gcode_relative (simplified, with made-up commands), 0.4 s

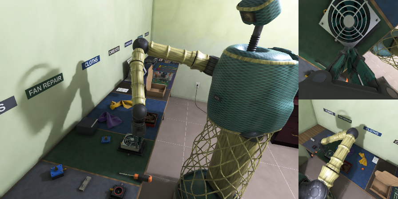R 660 -89 99, 2 4 -100, -98 19 -1, 8. Base. Camera 941 659 858, -36 -80 -48, -92 38 6

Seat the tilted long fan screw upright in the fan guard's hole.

G91 G1 X0.2 Y1.8 Z0.0 A-1.5 B0.4 C0.0 S5.5
